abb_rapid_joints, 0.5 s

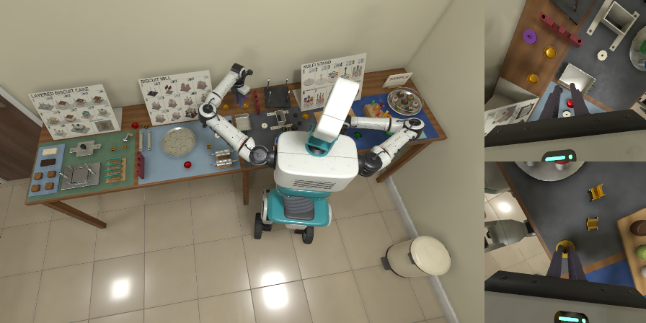R joints 91 51 -107 130 -100 77 8, 330 -187 824, 0 0 -100, 95 -30 0, 14. L joints 112 58 -110 86 -78 90 -10, 498 380 963, 0 0 -100, -59 -81 0, 26. Torso joints 331. Base. Camera -494 247 2175, 45 6 -89, 10 -100 -2
T_ROB_R: MoveAbsJ [90.9,51.2,-107.2,130.1,-100.5,76.9,7.6], vmax, fine, tool0;
T_ROB_R: g_MoveTo 13.6;
T_ROB_L: MoveAbsJ [111.9,58.0,-109.6,85.8,-78.4,90.0,-10.0], vmax, fine, tool0;
T_ROB_L: g_MoveTo 25.6;
Set_torso [331.4];
Set_base [0.0,0.0,0.0];

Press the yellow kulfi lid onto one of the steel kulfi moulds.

T_ROB_R: MoveAbsJ [97.3,50.9,-103.7,131.1,-91.9,80.8,7.4], vmax, fine, tool0;
T_ROB_R: g_MoveTo 0.0;
T_ROB_L: MoveAbsJ [111.9,58.0,-109.7,85.8,-78.4,89.9,-10.1], vmax, fine, tool0;
